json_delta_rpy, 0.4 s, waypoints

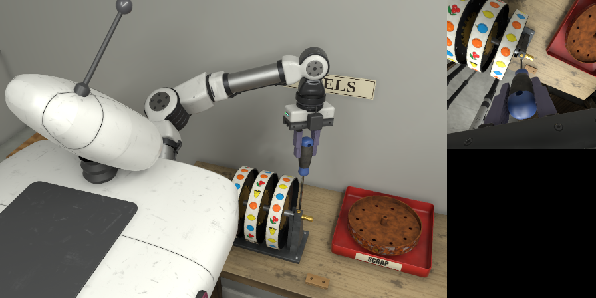R 632 -234 333, -17 0 -98, 57 -82 -10, 31. Base. Camera -238 -374 1009, 74 30 -60, 34 -94 -6

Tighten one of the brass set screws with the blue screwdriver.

{"arm": {"position": {"x": 0.6, "y": 1.3, "z": -9.8}, "grip": 0.20}, "base": {"forward": 0.0, "left": 0.2, "turn_left": 0.0}}
